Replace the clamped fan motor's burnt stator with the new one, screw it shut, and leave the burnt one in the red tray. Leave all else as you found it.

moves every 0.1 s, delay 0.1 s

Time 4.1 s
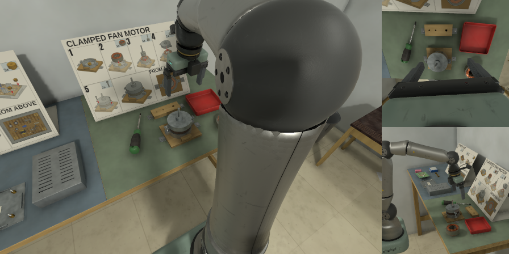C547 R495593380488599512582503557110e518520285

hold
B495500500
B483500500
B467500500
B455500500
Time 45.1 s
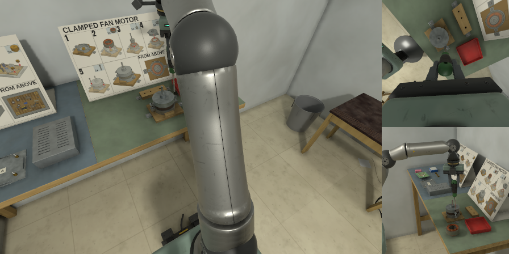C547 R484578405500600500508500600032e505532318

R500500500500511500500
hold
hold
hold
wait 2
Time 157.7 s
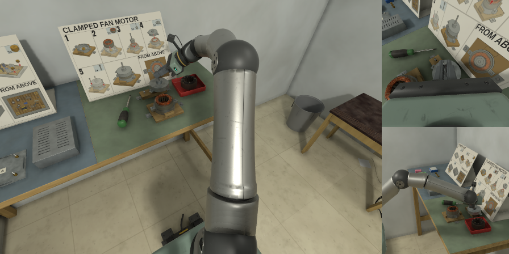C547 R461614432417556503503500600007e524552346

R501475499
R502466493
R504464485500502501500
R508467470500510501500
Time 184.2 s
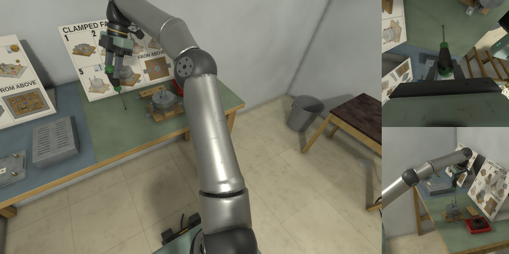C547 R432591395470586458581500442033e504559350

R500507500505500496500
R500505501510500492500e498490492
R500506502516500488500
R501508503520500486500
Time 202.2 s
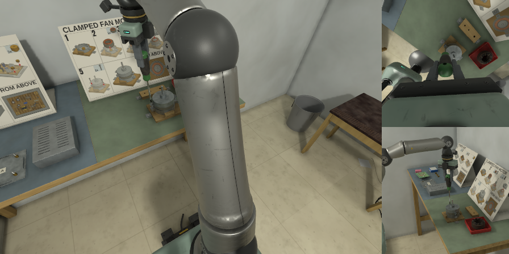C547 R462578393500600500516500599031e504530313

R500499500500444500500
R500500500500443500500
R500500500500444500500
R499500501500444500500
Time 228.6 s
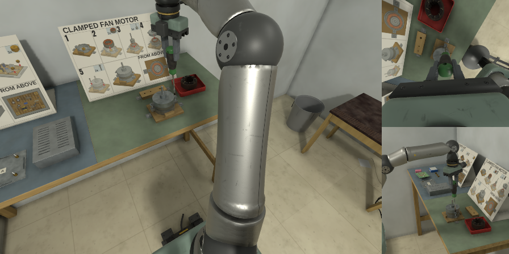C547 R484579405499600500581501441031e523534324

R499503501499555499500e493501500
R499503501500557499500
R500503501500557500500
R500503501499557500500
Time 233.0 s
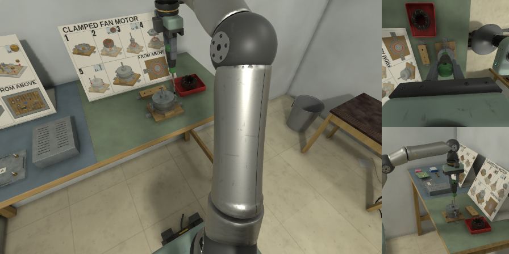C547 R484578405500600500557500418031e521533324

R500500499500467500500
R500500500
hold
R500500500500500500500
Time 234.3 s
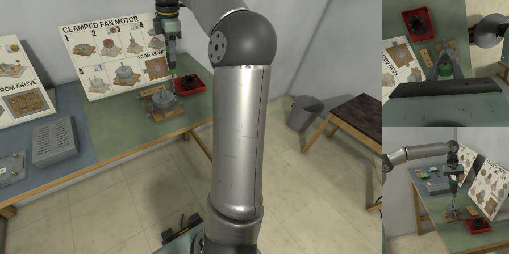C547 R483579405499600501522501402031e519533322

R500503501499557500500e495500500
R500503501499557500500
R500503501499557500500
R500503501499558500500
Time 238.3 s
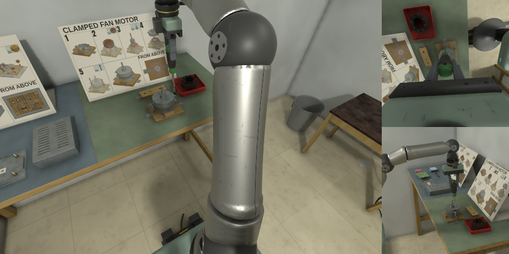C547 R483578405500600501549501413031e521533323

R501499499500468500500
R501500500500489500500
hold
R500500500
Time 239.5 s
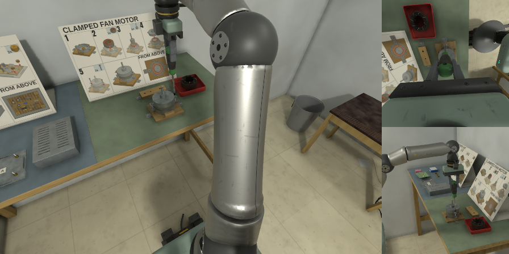C547 R483580405500600500533501406031e520533323

R500503501499557499500
R500503501499557499500
R500503501499558500500
R501503501499558500500
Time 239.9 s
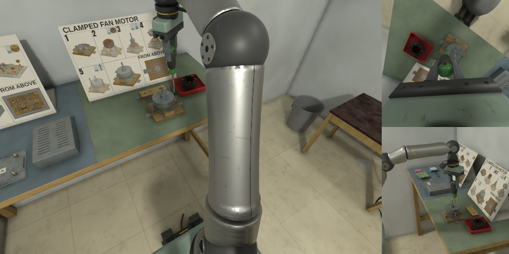C547 R483580406500600501449500414031e517532322

R500503500499557500500
R501503500499557500500
R501503500499557500500
R501503500498557500500e496501501
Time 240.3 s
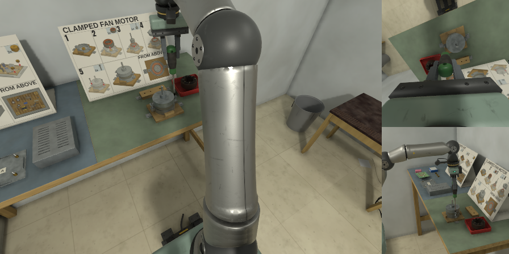C547 R484580406500600501401500484031e514532320

R500503500498558500500
R500503499499558500500
R500503499499557500500
R501503499499557501500
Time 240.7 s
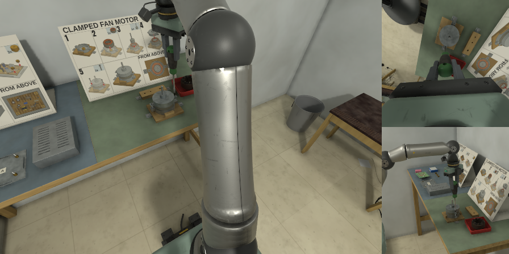C547 R484580406500600501425500566031e511532320

R500503499499557500500
R500503499499557500500
R500503499499558500500
R500503499499557500500
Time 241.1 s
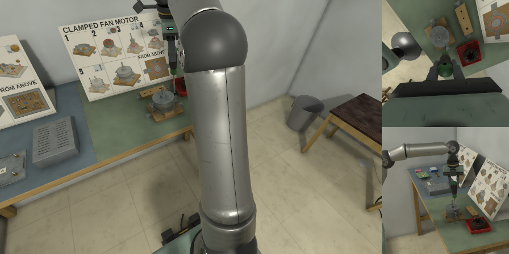C547 R485580405500600500502500600031e508531318

R499503499499553500500
R499499499500534500500
R499496499500508500500
R500495500500478500500
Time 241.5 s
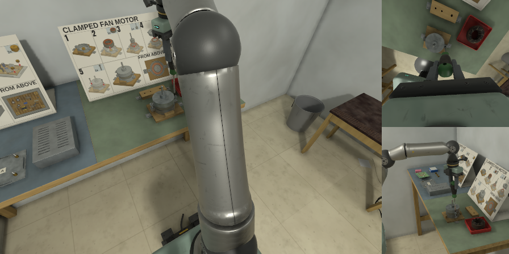C547 R484579405500600500559500581031e506531317

R500497501500454500500
R500500501500445500500e509501504
R500500501500444500500
R500499501500444500500
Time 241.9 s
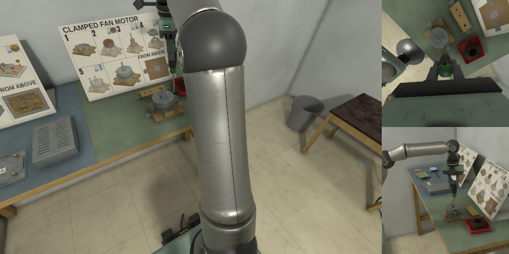C547 R484578405500600500495500600031e508531318

R499500501500444500500
R500500501500444500500
R499500501500443500500
R499500500500443500500
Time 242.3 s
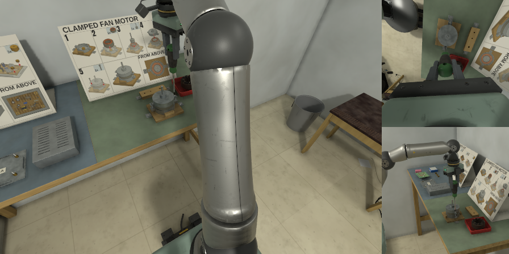C547 R484578406500600500420500561031e511532320

R499500500500444500500
R499500500500444500500
R499500500500443500500
R499500499500443500500e509500503
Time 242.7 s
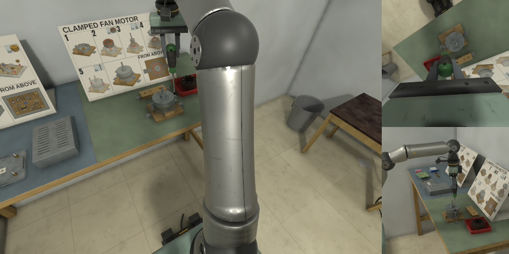C547 R484578406500600500402500478031e513532321

R499499499500443500500
R500500499500444500500
R499500499501444500500
R500500499501443500500
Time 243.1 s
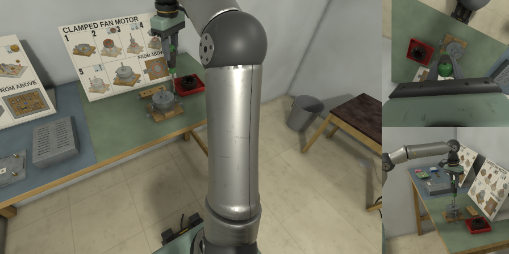C547 R483579405500600500454500411031e516533322

R500499499500443500500
R500500499500443500500
R500500499500444500500
R501500499500444500500e511503505
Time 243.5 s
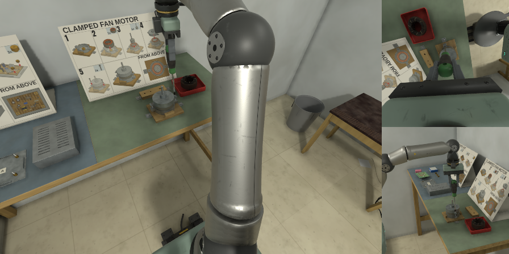C547 R483579405500600500539500408031e519533323

R501500500500447500500
R501500500500467500500
hold
hold
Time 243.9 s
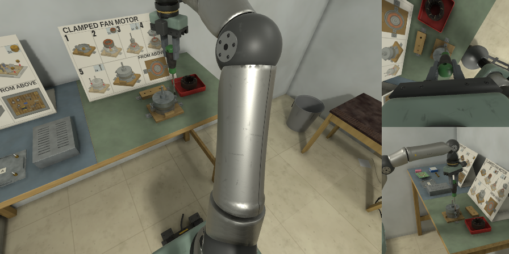C547 R484579405500600500585500447031e523534324

R501500500500500500500
hold
R500500500
R500503500
R500507500500504500500
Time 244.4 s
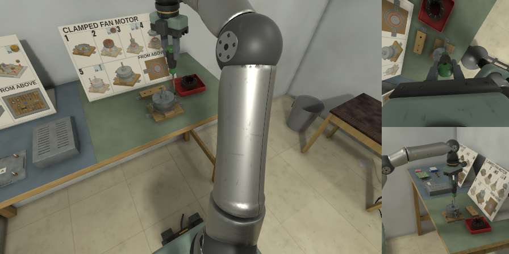C547 R484579405500600500585500447031e523534324

R500505500500524500500
R499503500500545500500
R499503501499555500500
R499503501499557500500
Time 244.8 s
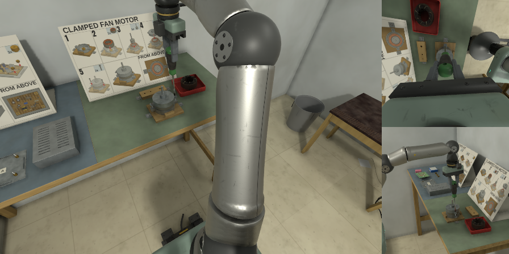C547 R484580405500600501552501415031e522533323

R499503501499557500500
R500503501499557499500
R500503501499557500500
R500503501499557500500
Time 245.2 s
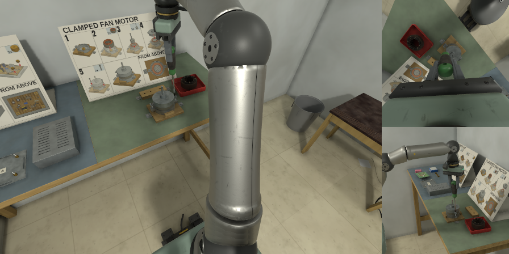C547 R483580405500600500469500405031e518532322

R500503501499558500500
R500503501499558500500
R501503500499557500500
R501503500499557500500
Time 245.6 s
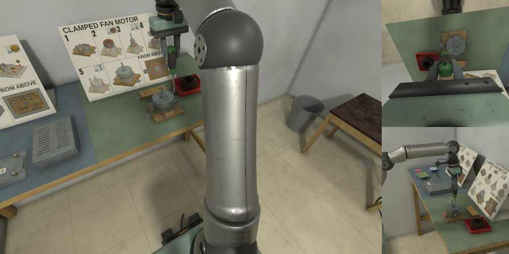C547 R484580406500600501407500463031e514532321

R501503500499557500500e496501500
R501503500499557500500
R501503500499557500500
R500503499499558500500
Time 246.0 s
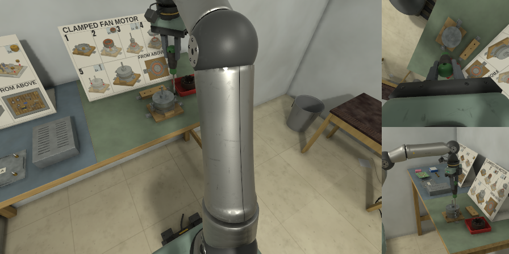C547 R484580406500600501412499547031e512532320

R500503499499558500500
R500503499499557500500
R500503499499557500500
R500503499499557500500
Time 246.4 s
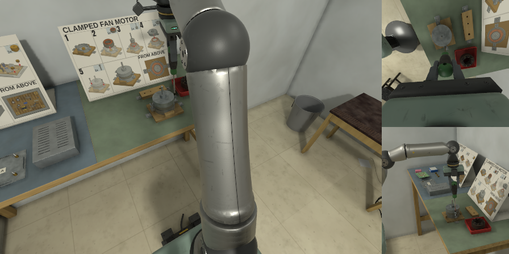C547 R485580405500600501480499598031e509531319

R500503499499557500500
R499503499499553500500
R499499499500534500500
R499496499500508500500
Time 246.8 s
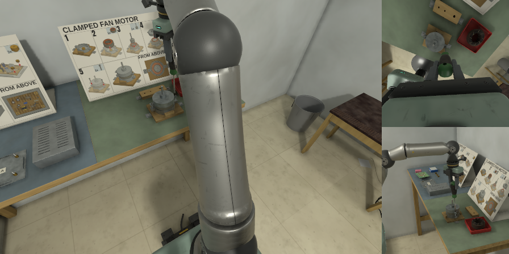C547 R485580405500600500556500583031e506531318

R500495500500478500500
R500497501500454500500
R500499501500445500500
R500500501500444500500e510500504
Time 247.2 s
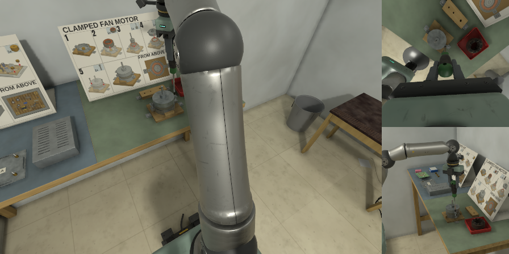C547 R485579405500600500516500599031e507531318

R500500501500444500500
R500500501500443500500
R499500501500443500500
R499500501500444500500
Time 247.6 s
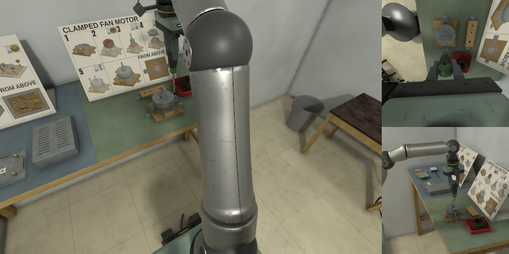C547 R484579406500600500435500576031e510532319

R499500500500444500500
R499500500500443500500
R499500500500444500500
R498500500500444500500
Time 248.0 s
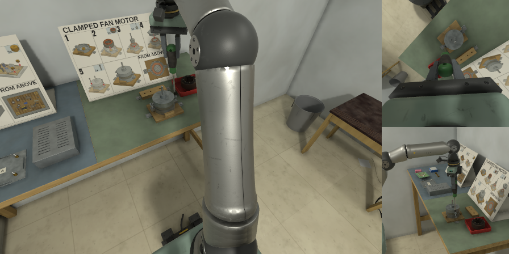C547 R484579406500600500400500499031e513532321

R499499499500443500500
R500500499500443500500
R500500499501443500500
R499500499501443500500
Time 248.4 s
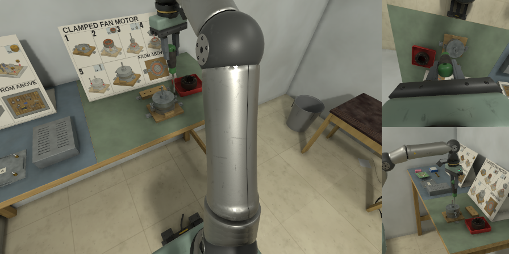C547 R484579405500600500436500423031e515532322

R499499499500444500500e510502503
R500500499500444500500
R501500499500443500500
R500500499500443500500
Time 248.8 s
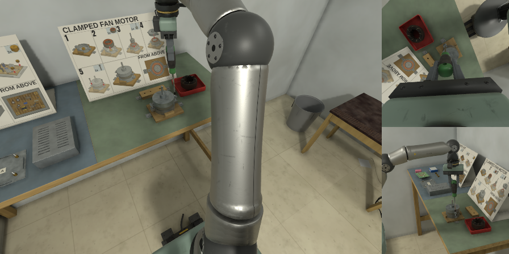C547 R483579405500600500518500402031e519533323

R501500499500444500500
R501500499500448500500
R500500499500468500500
R500500500500489500500
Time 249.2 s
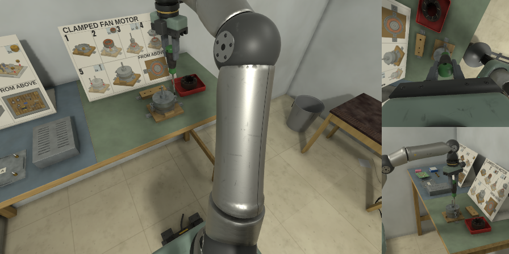C547 R484579405500600500583500444031e522534324

hold
hold
R501504501500500500500
R501507501500503500500
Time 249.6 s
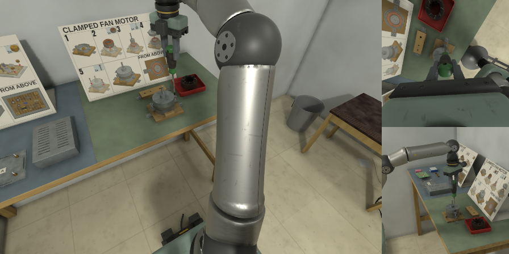C547 R484579405500600500585500447031e522534324

R500505501500524500500
R499503500500546500500
R499504501500555499500
R499504501500557500500
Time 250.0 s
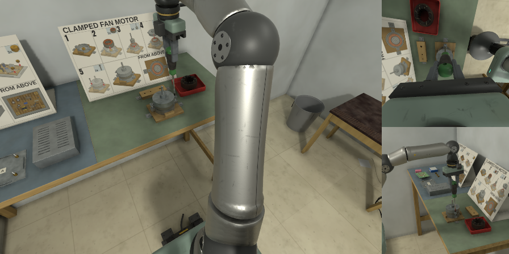C547 R484580405500600500552501415031e521533323

R500504502499557500500
R500504502499557500500
R500504501499558499500e495500500
R500504501499558499500
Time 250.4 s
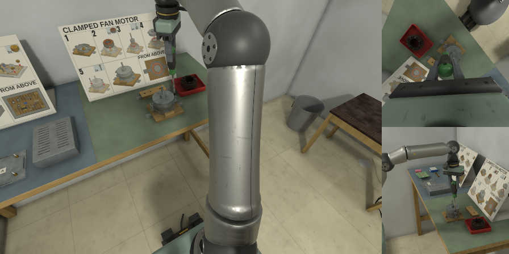C547 R483580405499600500469500405031e517532322

R501504501499558500500
R501504501499557500500
R501504501499557500500
R501504501499558500500
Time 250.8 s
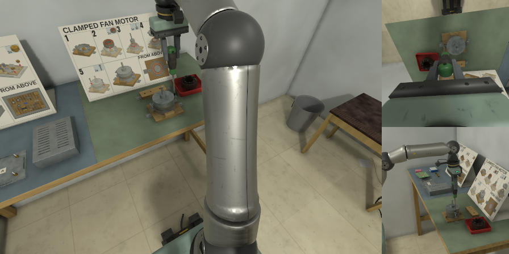C547 R484580406499600501407500463031e515532321

R501504500499557500500
R501504500499557500500
R501504500499557500500
R501504499499558500500
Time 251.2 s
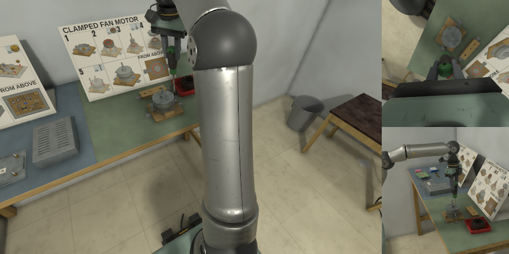C547 R484580406499600501412499547031e512532320

R500504499499558500500
R500504499499558500500
R500504499499557500500
R500504499499557500500
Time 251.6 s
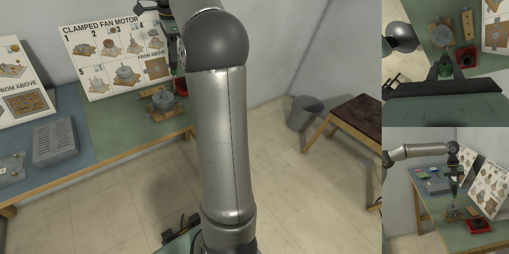C547 R485580406500600501480499598031e509531319

R499504499499557500500e497500499
R499504499499553500500
R500504500500533500500
R500504500500512500500
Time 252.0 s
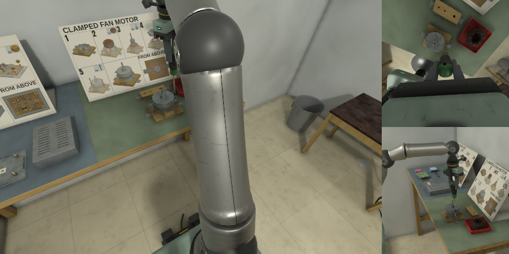C547 R485580405500600500556500583031e507531318

hold
hold
R500499500
R500496500500496500500
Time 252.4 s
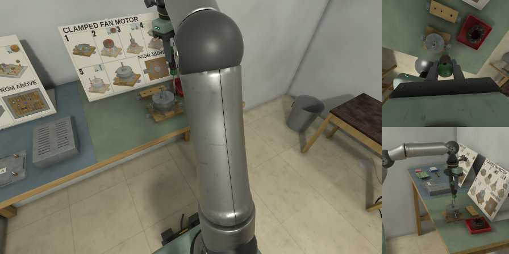C547 R485580405500600500559500580031e506531317

R500495501500476500500
R500497501500455500500
R499500501500446500500
R500500501500444500500
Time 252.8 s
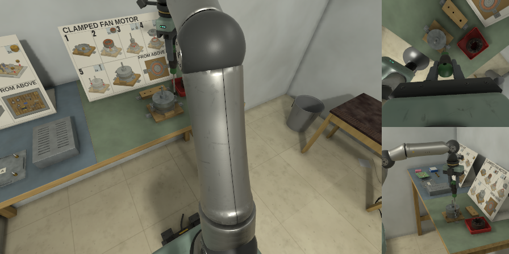C547 R485579405500600500517500599031e507531318

R500500501500443500500
R499500501500443500500
R499500501500443500500
R499500501500444500500
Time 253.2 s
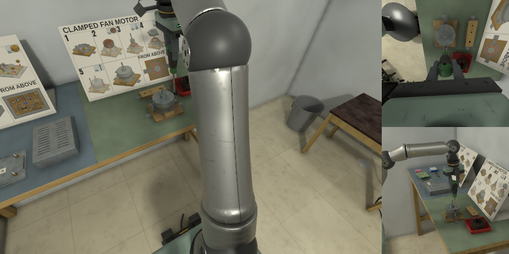C547 R484579406500600500435500576031e510532319

R499500500500444500500
R499500500500444500500
R499500500500443500500
R499500499501443500500
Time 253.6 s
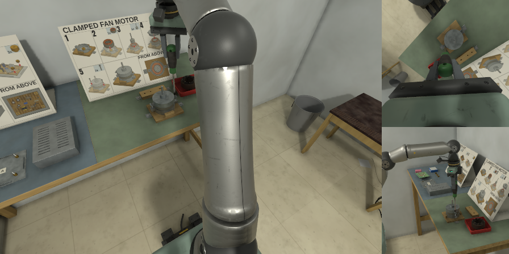C547 R484579406500600500400500499031e512532321

R499500499501444500500e510501502
R499499499500444500500
R500500499500443500500
R499500499500443500500
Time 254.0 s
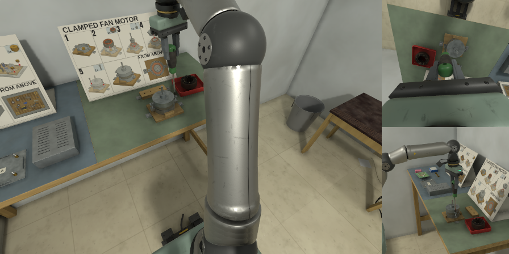C547 R483579405500600500436500423031e516533322

R500499499500444500500
R500500499500444500500
R500500499501443500500
R500500499501443500500
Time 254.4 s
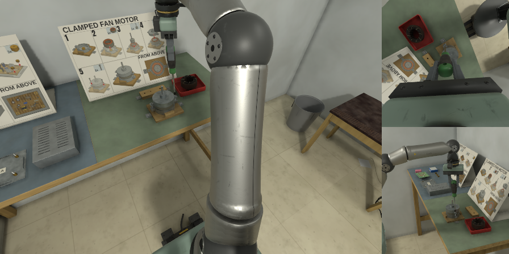C547 R484579405500600500518500402031e519533323

R501500499500444500500
R501500499500448500500
R501500500500468500500
R500499500500489500500
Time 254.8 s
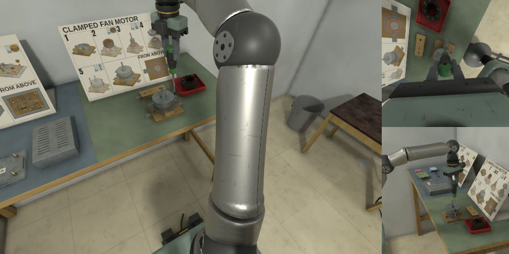C547 R484579405500600500583500444031e522533324

hold
hold
R500505499500500500500
R500508499500504500500
